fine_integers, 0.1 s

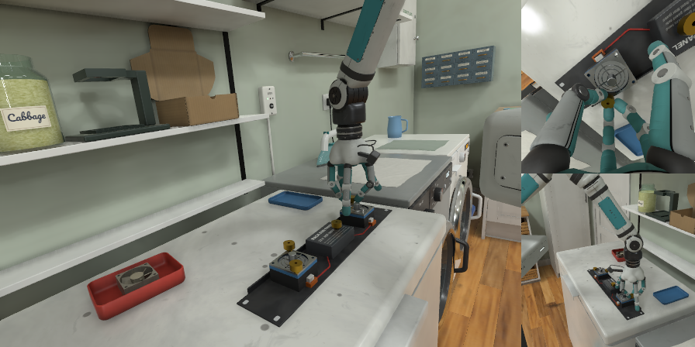R 579 76 56, 0 0 -100, 85 53 0, 15, tips 0 -15 145, 89 -29 145, 10 12 146, -9 14 145, -95 -31 143. Base. Camera -27 470 313, 94 -25 -24, -29 -95 -11
57934,7645,5583,-15298,-27440,3,1549,0,-1499,14529,8908,-2857,14522,978,1244,14590,-870,1393,14521,-9495,-3089,14319,0,0,0

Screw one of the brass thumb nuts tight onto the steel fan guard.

57956,7555,5483,-21077,-23294,26,78,0,-206,13824,8885,-2845,14535,-11,239,13805,-169,456,13936,-9940,-3238,13934,4,-7,-2
